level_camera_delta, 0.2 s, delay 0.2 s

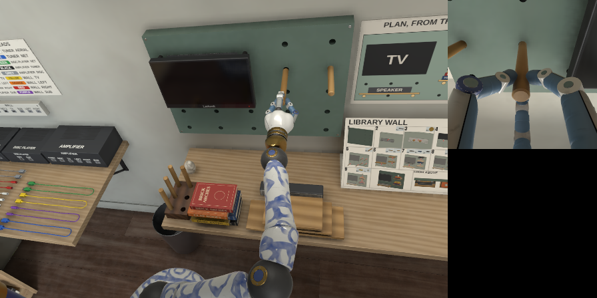R 66 688 822, 21 -2 98, -86 -49 17, 13, tips 0 -16 146, 12 7 146, -13 7 146. Base. Camera 1186, -13 73 67, 98 18 0

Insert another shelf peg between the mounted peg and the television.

R502500509500500500487t500519490i478486484m524486482
